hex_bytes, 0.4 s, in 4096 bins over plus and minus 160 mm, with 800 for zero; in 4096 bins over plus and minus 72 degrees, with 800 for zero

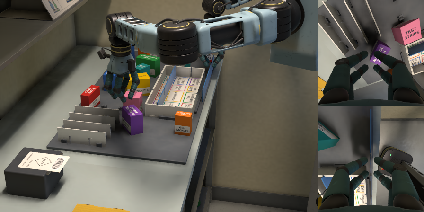R 200 740 1859, 0 100 0, 98 0 -20, 12, tips 19 -14 131, 19 14 131, -19 14 131, -19 -14 131. L -108 674 1426, 0 100 0, 64 0 77, 11, tips 19 14 131, 19 -14 131, -19 -14 131, -19 14 131. Base. Camera 810, 0 45 89, 100 0 0

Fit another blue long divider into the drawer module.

8027FF844800800800E4D800800800800800800800800800800800800800800800800800800E58800800800800800800800800800800800800800800800
